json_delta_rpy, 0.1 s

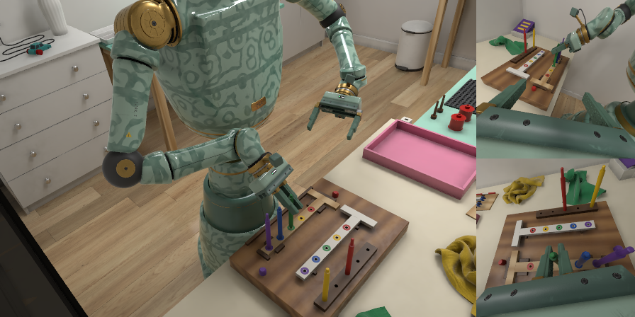R 388 -139 893, 72 9 -69, 13 -99 0, 11. L 302 129 945, 22 -89 -39, -97 -24 0, 110. Base. Camera 799 -661 1588, -59 51 -62, 70 71 -9

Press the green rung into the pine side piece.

{"right": {"position": {"x": 0.1, "y": 0.0, "z": -2.7}, "grip": 0.00}}
